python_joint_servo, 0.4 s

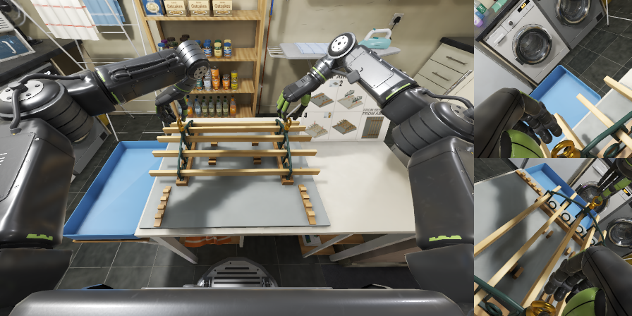R joints 92 31 -78 51 119 -93 -75, 574 -191 207, 0 0 -100, -15 99 0, 21, tips 15 30 124, 21 66 125, 4 65 125, -13 66 121, -28 69 109. L joints 99 23 -93 75 66 -115 122, 573 209 207, 1 1 -100, -21 -98 -1, 22, tips 15 -28 124, 21 -65 125, 4 -65 125, -13 -66 121, -27 -68 109. Torso joints 401. Base. Head 0 50. Camera 102 0 546, 64 0 -77, 0 -100 0
right.servo_j([1.599, 0.543, -1.359, 0.886, 2.074, -1.616, -1.313])
right.gripper.move(0.021)
right.move_thumb(0.015, 0.030, 0.124)
right.move_index(0.021, 0.066, 0.125)
right.move_middle(0.004, 0.065, 0.125)
right.move_ring(-0.013, 0.066, 0.121)
right.move_little(-0.028, 0.069, 0.109)
left.servo_j([1.728, 0.408, -1.618, 1.316, 1.158, -2.013, 2.131])
left.gripper.move(0.022)
left.move_thumb(0.015, -0.028, 0.124)
left.move_index(0.021, -0.065, 0.125)
left.move_middle(0.004, -0.065, 0.125)
left.move_ring(-0.013, -0.066, 0.121)
left.move_little(-0.027, -0.068, 0.109)
torso.move(0.401)
base.move(0.000, 0.000, 0.000)
head.move(0.000, 0.870)

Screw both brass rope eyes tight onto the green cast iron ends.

right.servo_j([1.603, 0.527, -1.361, 0.860, 2.074, -1.633, -1.329])
right.gripper.move(0.022)
right.move_thumb(0.015, 0.028, 0.124)
right.move_middle(0.004, 0.066, 0.125)
right.move_ring(-0.013, 0.067, 0.121)
left.servo_j([1.728, 0.403, -1.618, 1.306, 1.160, -2.017, 2.135])
left.move_thumb(0.015, -0.029, 0.124)
left.move_little(-0.027, -0.069, 0.109)
